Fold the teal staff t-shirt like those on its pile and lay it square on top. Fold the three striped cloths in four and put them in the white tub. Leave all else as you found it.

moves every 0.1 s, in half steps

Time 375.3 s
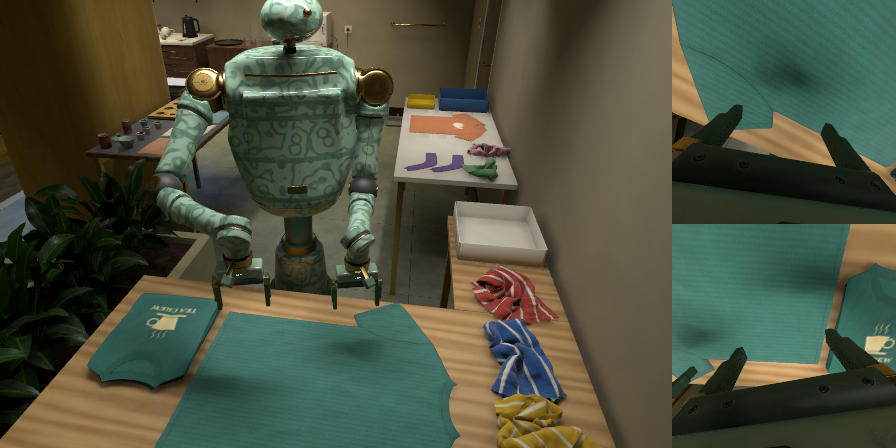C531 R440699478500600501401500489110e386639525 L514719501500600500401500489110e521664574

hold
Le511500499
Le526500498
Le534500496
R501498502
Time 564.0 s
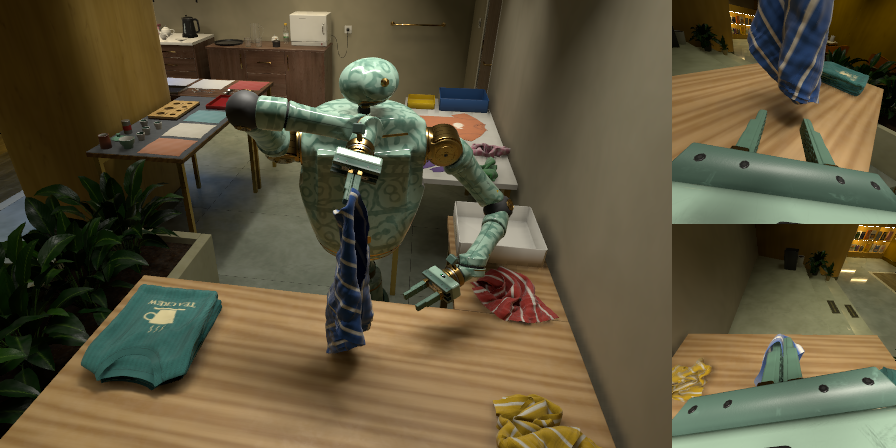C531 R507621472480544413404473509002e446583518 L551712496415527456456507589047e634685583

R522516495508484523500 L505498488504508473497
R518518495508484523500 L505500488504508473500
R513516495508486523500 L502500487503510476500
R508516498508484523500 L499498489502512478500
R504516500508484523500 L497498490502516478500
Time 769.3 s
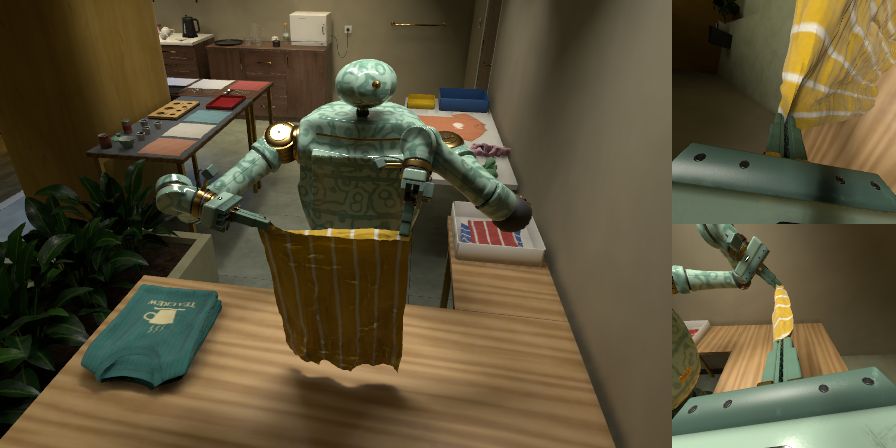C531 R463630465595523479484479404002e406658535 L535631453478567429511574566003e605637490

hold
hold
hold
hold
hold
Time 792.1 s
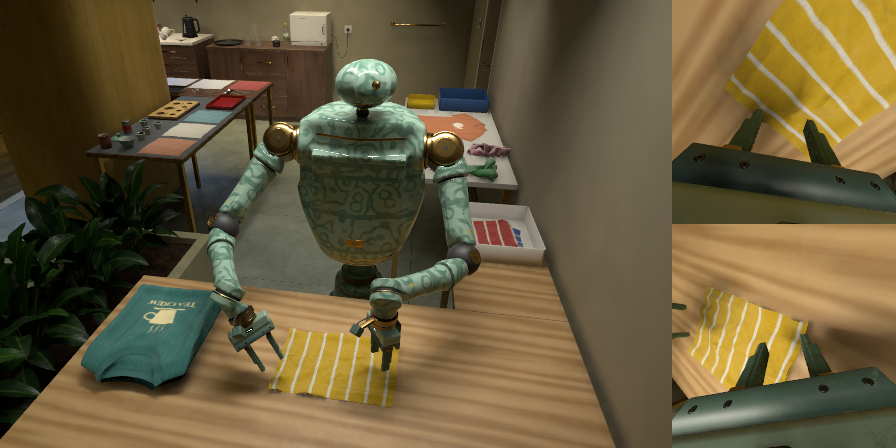C531 R458736463549583472417535457048e415682548 L528737467497600497465501594058e589686511

R513500500486472516500 L489498526500480500500
R513500500486470516500 L489500526500480500504
R515498499486470516500 L489500526500480500500e492514515
R515498499489470517504 L488502524502480499500
R514500501489470517500 L488502524500480500500
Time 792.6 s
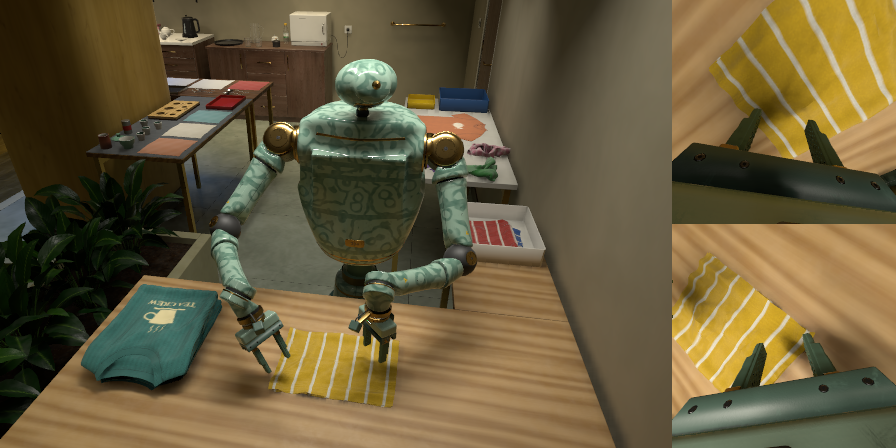C531 R462736462543587475429516432052e417681545 L525737474498600497447501585062e587689515

R513500500488470516500 L487500523500480500503
R515500499490470515500 L487500523500480500500
R515500499490470515503 L485502524500480500500
R515500499490470515500 L484502522500480500500
R518500500490468515500 L484502522500480500503
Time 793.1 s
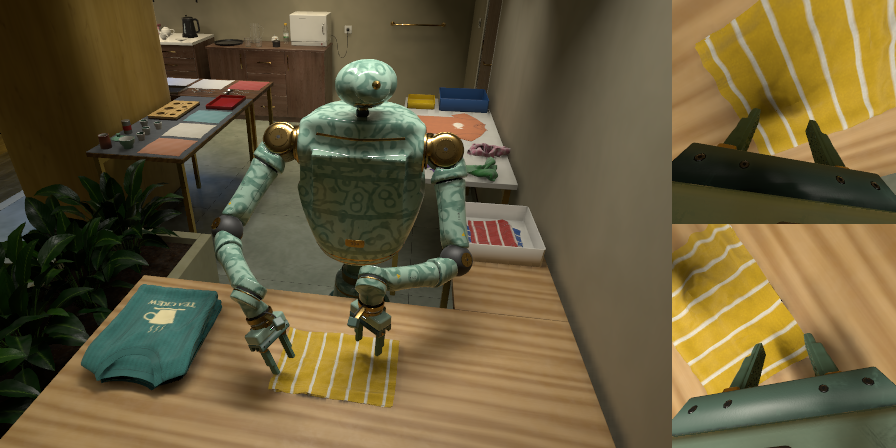C531 R466736462537590478450499413055e419680542 L521737480498600496432501574068e585691517

R517500498491468516500 L484502522501478502500
R515502499492470515500 L485502519501480502500
R509500500496482509500 L490502512500488500500
R503498501499494503503
hold
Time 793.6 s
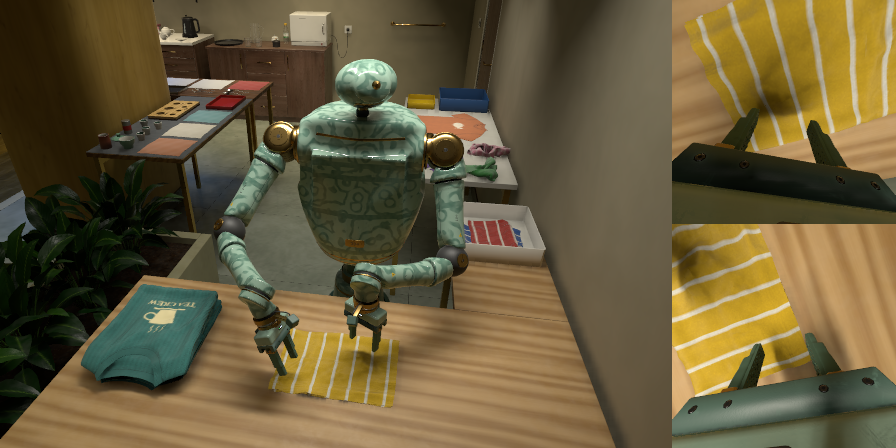C531 R469736462533592480467491406058e422680539 L519738483498600496424501565068e583693519

hold
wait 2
R507502501496488505500 L493500508500492500503
R513502500492474511503 L484502517498482501504
R517500498492466515500 L480504522498478501500
R517500498492466515500 L482504521500480500500
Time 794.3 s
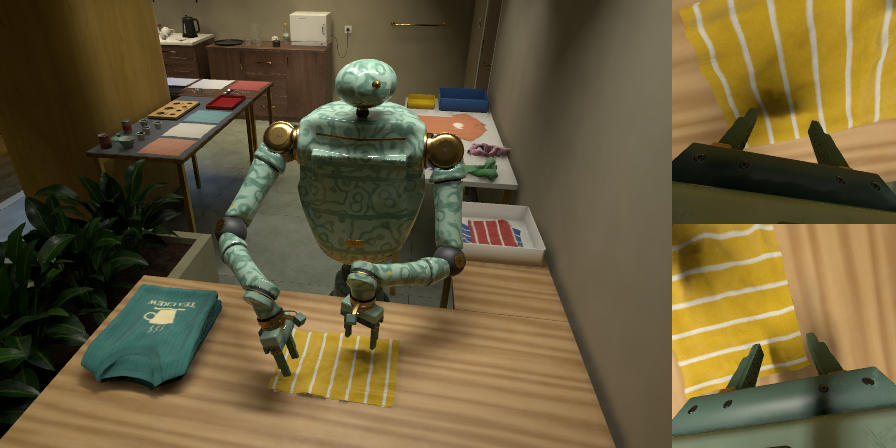C531 R471736461530593481482486403061e423679537 L516739486498600496418501557072e581694521

R519502497491466514500 L483504518500480500500
R518504500493468513503 L481504519500480500503
R518502500494468514500 L478504518500480500500
R519500497494466514500 L478504518501478502500
R519502497496466514500 L480504518499478503500
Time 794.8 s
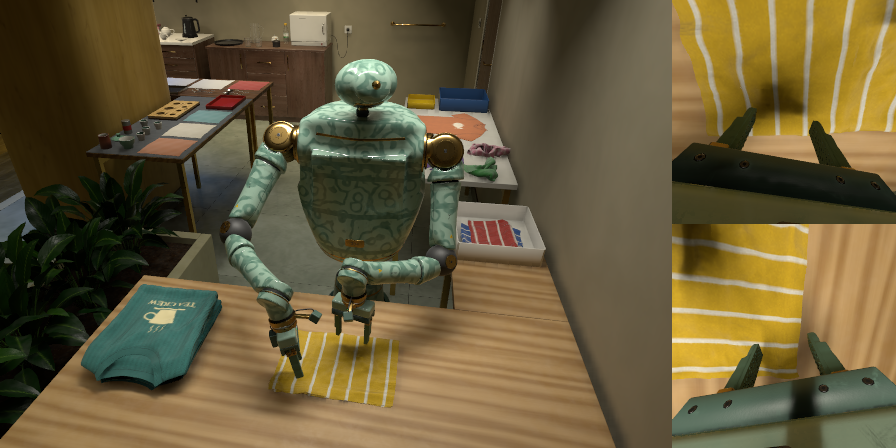C531 R476737460523596484516480403064e428678532 L511740491499600496408501540075e576696524

R520502499496466514504 L479506516498480501504
R517502498495466512500 L477506517500480500500
R519504497497466511500 L477506517500480500500
R520504499498468513500 L476506515498480501500
R521502498498466513503 L478506514498480501500
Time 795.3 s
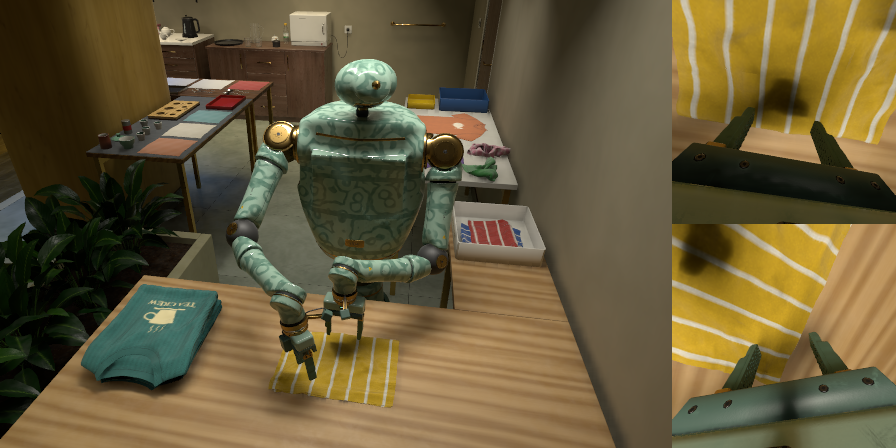C531 R481738460517598487547480414068e434676528 L505742495499600495402500522079e570698528

R519502497498466513500 L486502508500488500500
R519504497497466511500 L495500503
R520504496497466511500
R521504498499466512504
R521504498499466512500
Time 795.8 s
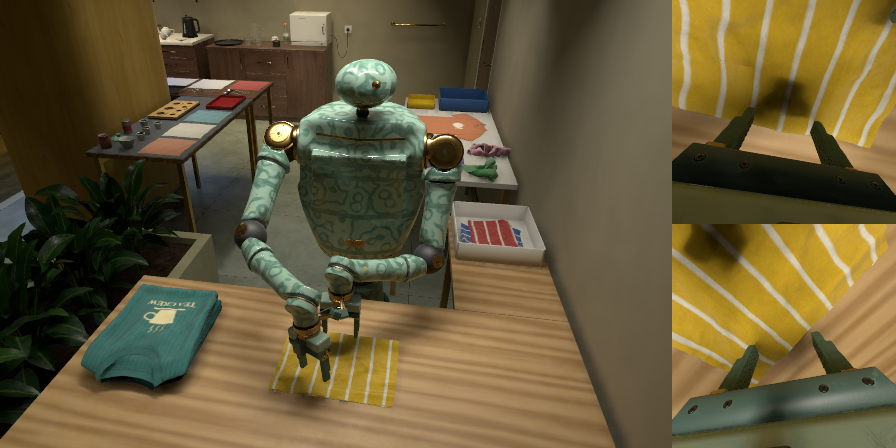C531 R486740459510599490574486435075e441675524 L503742496500600495401500516079e568698529

R521504498499466512500
R520504496501466511500
R521504498501466511503
R523504497500464509500
R522504495502466508500
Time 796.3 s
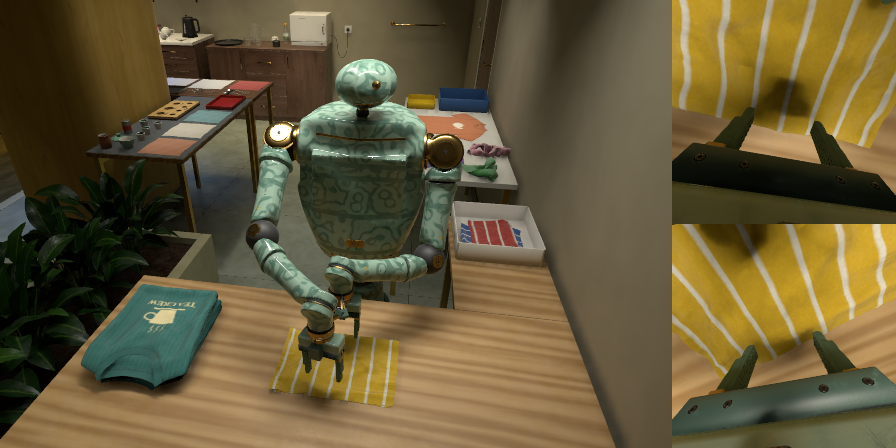C531 R492741458504600493593494463078e450672520 L503742496500600495401500516079e568698529

R520506496503466510500
R521504498503468510500
R513502500501480506500
R504500500499494503503
R500500500500500500500
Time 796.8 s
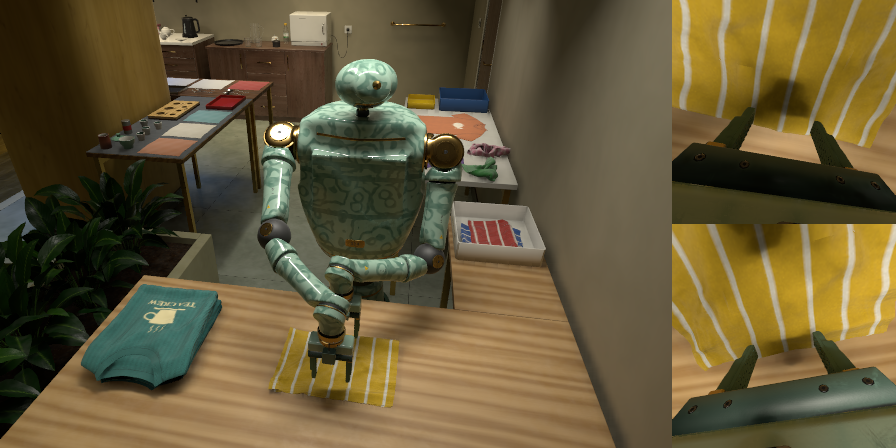C531 R496742457498600495599501484079e457670518 L503742496499600495401500516079e568698529

hold
hold
hold
hold
R499516498 L501516502500500500503
R500532496 L503532501
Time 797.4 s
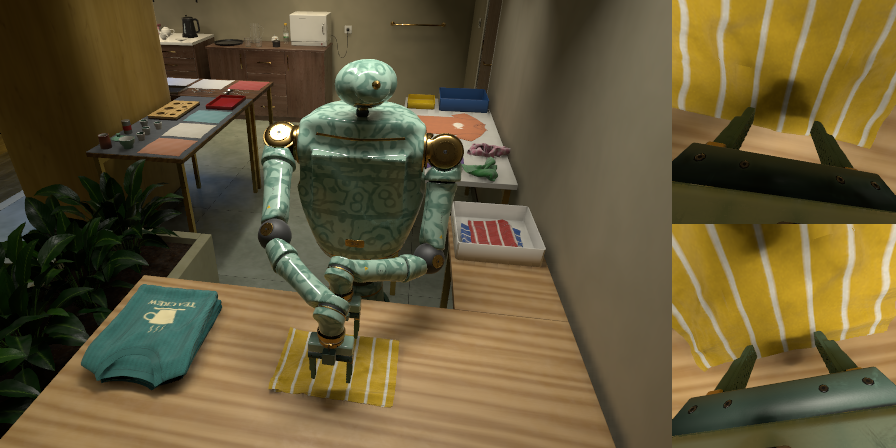C531 R496744456499600495599500484081e459670518 L503744496500600495401500516080e569698529

R501536497 L503534501
R502530499 L500528500
R498524501 L500522500
R500518500 L501516502
R500510500 L501508502
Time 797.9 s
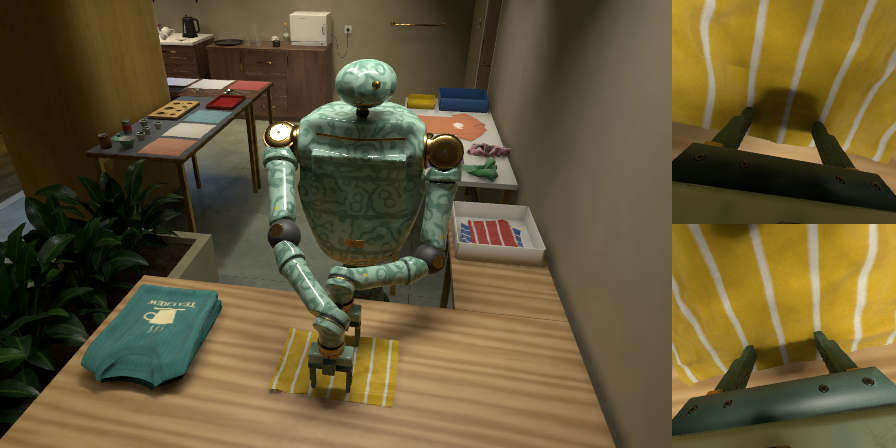C531 R496752456499600495599500484081e465671518 L503751496499600495401500516082e569698529

L501504502
hold
hold
R499504503500500500490 L501504502500500500490
R499504503500500500490 L501504502500500500490
L501504502500500500490
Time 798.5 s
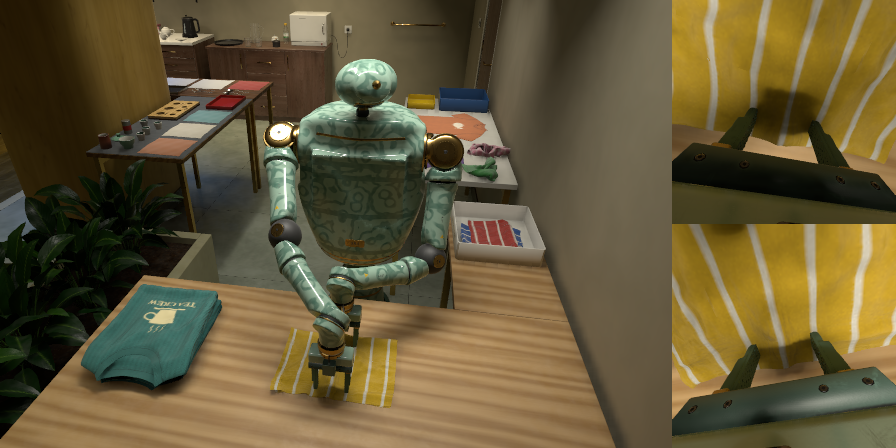C531 R496752456499600495599500484071e465671518 L503751496499600495401500517072e570698529

hold
R498504501500500500492 L501504502500500500490
L500504500500498500490
hold
L501504502502500499503
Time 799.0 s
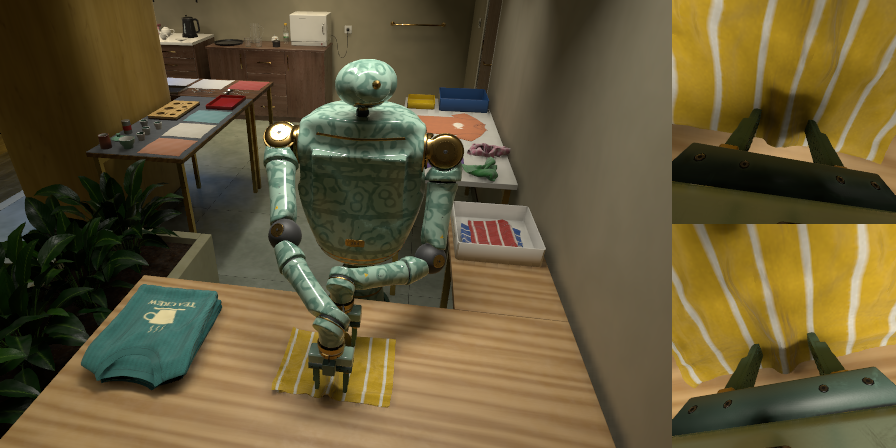C531 R496752456499600495599500484063e465671518 L503751496499600495401500516062e570698529

R498504501500500500491 L501504502502500499493
L500504500500500500500
hold
hold
R500504500500500500492 L501504502500500500490
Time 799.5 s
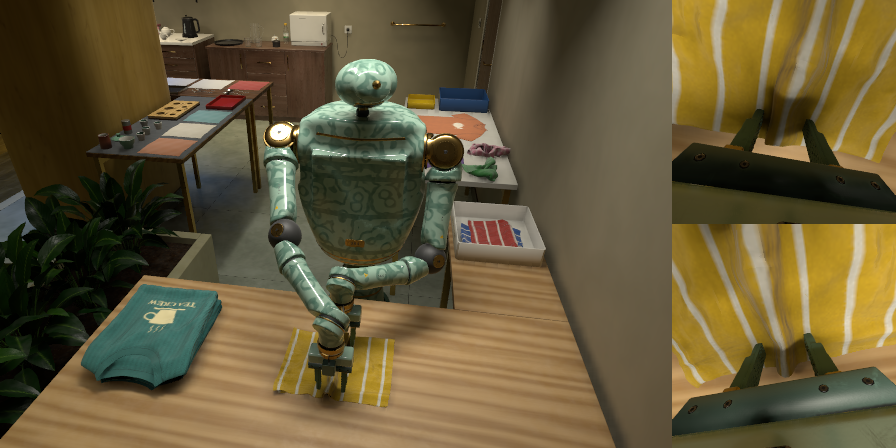C531 R496752456499600495599500484054e465671518 L503751496499600495401500516055e570698529

L501504502500500500490
hold
R499504503500500500490 L500504500500500500492
R499504503500500500490
hold
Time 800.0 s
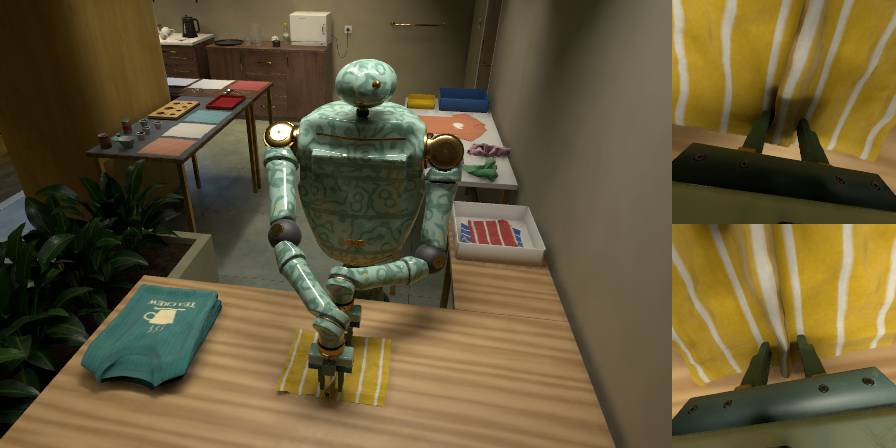C531 R496752456499600495599500484037e465671519 L503751496499600495401500516038e570698529

R498504501500500500503
R498504501500500500493 L501504502500500500490
L501504502500500500490
L501504502502500499503
hold
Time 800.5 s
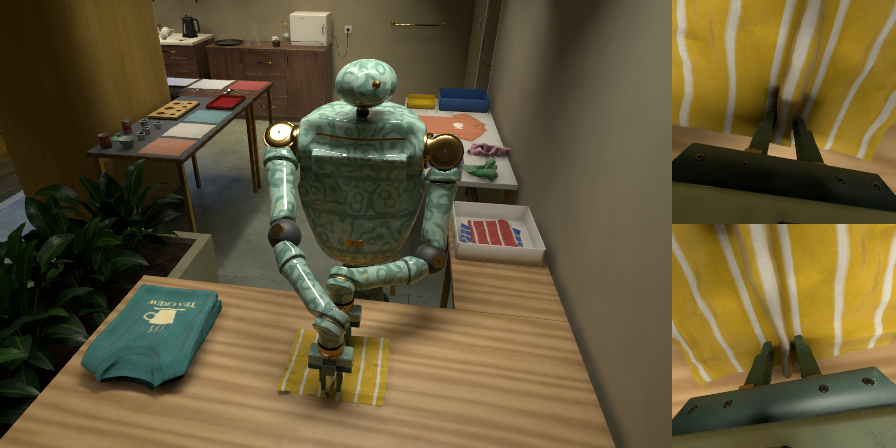C531 R496752456499600495599500484030e465671519 L503751496499600495401500516031e570698529

hold
R501504502500500500490 L501504502500500500490
R501504502500500500490 L501504502500500500490
hold
hold
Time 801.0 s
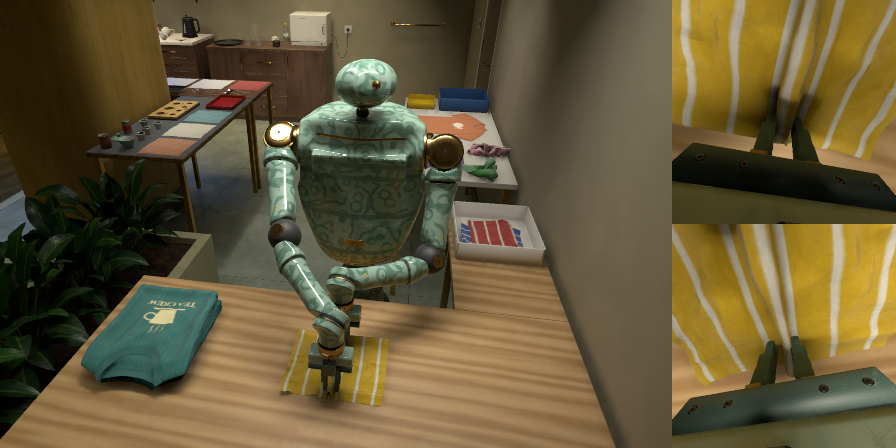C531 R496752456499600495599500484021e465671519 L503751496499600495401500516022e570698529

R499504503500500500491 L500504500500500500490
L500504500500500500490
hold
L503504501
R500504500500500500494 L503504501500500500494
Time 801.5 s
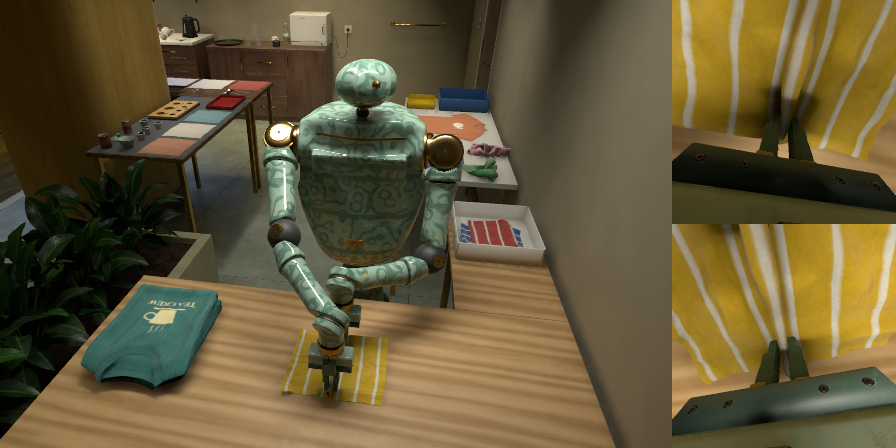C531 R496752456499600494599500484013e464671519 L503751496499600495401500516013e570698529

R500504500500500500494 L503504501500500500494
hold
R498504501
hold
hold
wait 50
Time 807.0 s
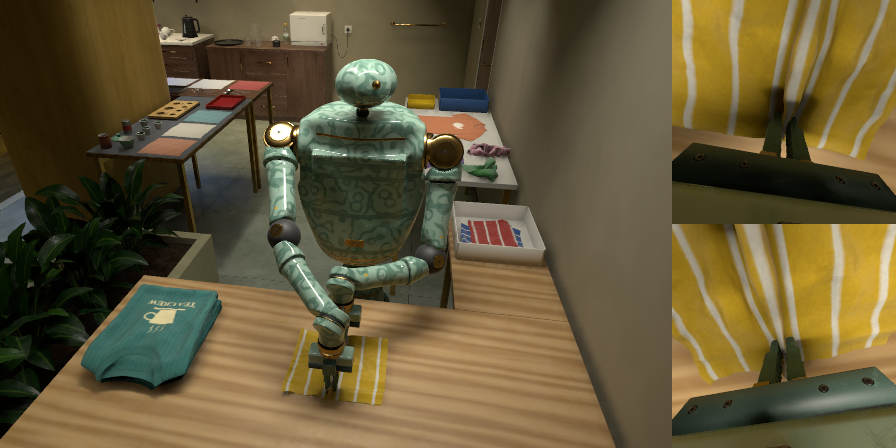C531 R496751456499600494599500484008e464671519 L503751496498600495401499517008e570698529

R498472501 L503472501
R498440501502504499500 L503442501501502497500
R500424500 L500426500
R501422502500502500500 L499424503
R499420503 L501422502500502500500e486496494
